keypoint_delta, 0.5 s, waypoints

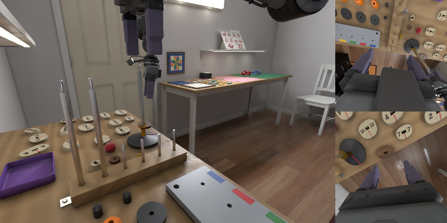R -88 163 756, -12 99 -10, -26 6 96, 66. L -53 -14 385, 0 100 0, -55 0 83, 94. Base. Camera 297, 0 31 95, 100 2 0

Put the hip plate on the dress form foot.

R484534517550486480445485399 L500500500
